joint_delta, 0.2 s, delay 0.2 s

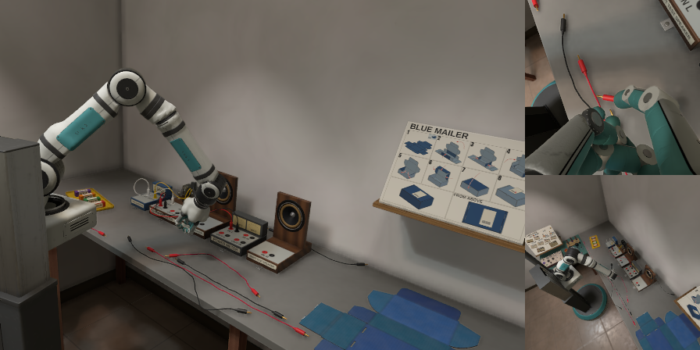R joints 53 37 107 37 61 20, 428 -274 142, 25 54 -80, -8 -81 -58, 27, tips 0 24 110, 15 -5 146, -16 -19 81, -10 13 147, -16 -5 147. Torso joints 704. Base. Camera -771 -934 787, 91 29 -30, 33 -94 9

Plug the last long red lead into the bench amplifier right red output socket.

R526505544518530612501t500505490i500500500m503502512r500500500l500500500
